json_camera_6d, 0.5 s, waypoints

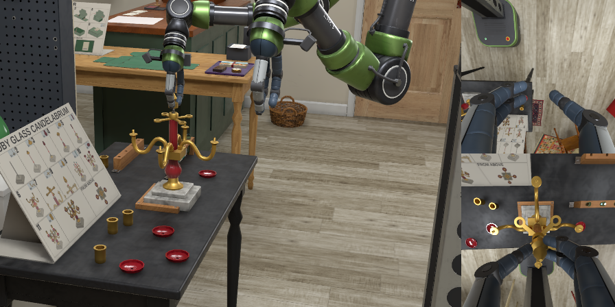R -155 -140 1848, -4 93 36, 14 -35 93, 14, tips 0 -16 144, 12 16 146, -12 15 145. L 60 -94 1245, -4 94 35, -29 32 -90, 34, tips 0 26 146, 12 -25 146, -12 -25 147. Base. Camera 1491, 3 -95 -32
{"right": {"position": [-0.155, -0.140, 1.848], "rotation": [-0.989, -0.086, 0.119, 0.142, -0.351, 0.926], "gripper": 0.014, "thumb": [0.000, -0.016, 0.144], "index": [0.012, 0.016, 0.146], "middle": [-0.012, 0.015, 0.145]}, "left": {"position": [0.060, -0.094, 1.245], "rotation": [0.957, 0.136, -0.256, -0.287, 0.321, -0.903], "gripper": 0.034, "thumb": [0.000, 0.026, 0.146], "index": [0.012, -0.025, 0.146], "middle": [-0.012, -0.025, 0.147]}, "base": [0.000, 0.000, 0.000]}

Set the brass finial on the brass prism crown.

{"right": {"position": [-0.155, -0.129, 1.852], "rotation": [-0.987, -0.090, 0.135, 0.158, -0.351, 0.923], "gripper": 0.000, "thumb": [0.000, -0.003, 0.139], "index": [0.012, 0.005, 0.142], "middle": [-0.012, 0.003, 0.140]}, "left": {"position": [0.060, -0.094, 1.246], "rotation": [0.957, 0.136, -0.256, -0.287, 0.320, -0.903], "gripper": 0.034, "thumb": [0.000, 0.026, 0.146], "index": [0.012, -0.026, 0.147], "middle": [-0.012, -0.026, 0.147]}, "base": [0.000, 0.000, 0.000]}
